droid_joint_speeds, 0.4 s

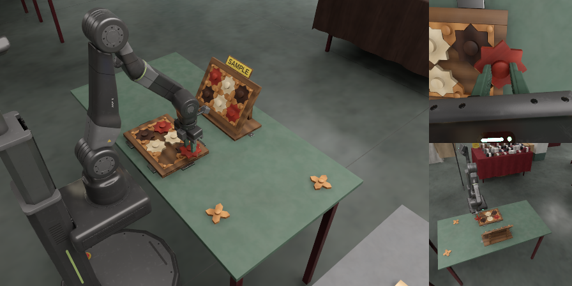R joints 2 23 114 6 39 -14, 398 -61 85, 7 6 -100, 13 -99 -5, 28. Torso joints 433. Base. Camera -176 -945 1061, 46 58 -67, 79 -62 0

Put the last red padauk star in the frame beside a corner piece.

[-0.50, -0.19, 0.50, 0.06, -0.37, 0.35, 1.00, 0.000, 0.000, 0.000, 0.000]
